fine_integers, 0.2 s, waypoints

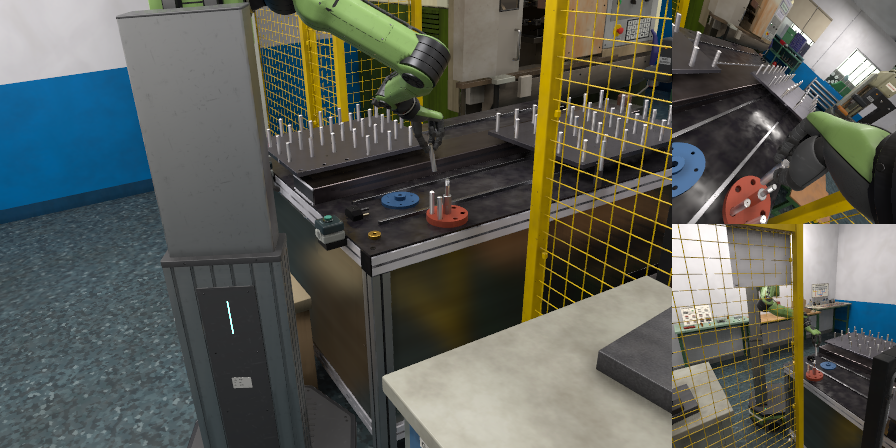R 330 -508 220, 3 -16 -99, 58 -80 15, 7, tips 15 33 124, 23 54 126, 6 56 126, -10 41 60. Base. Camera -1259 -327 747, 90 6 -43, 3 -100 -7
32966,-50780,22013,28322,9100,-338,683,1464,3334,12435,2345,5447,12558,602,5585,12566,-990,4112,6023,0,0,0

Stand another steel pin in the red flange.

29059,-53900,21013,28304,9044,-533,0,1531,3772,12347,2348,5350,12496,620,5341,12477,-991,4114,6013,2,-1,7
